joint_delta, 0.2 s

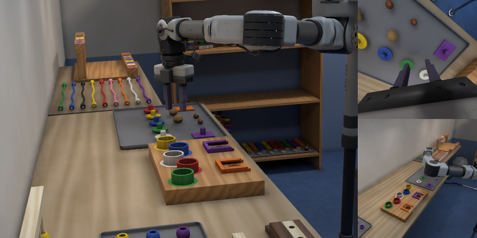R joints -45 98 90 112 83 87 68, 687 -91 81, 0 1 -100, -71 71 1, 40. Torso joints 670. Base. Camera 920 1574 481, -14 -96 -25, -99 15 -5

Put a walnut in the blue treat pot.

R572494507495509491499500 B500500500
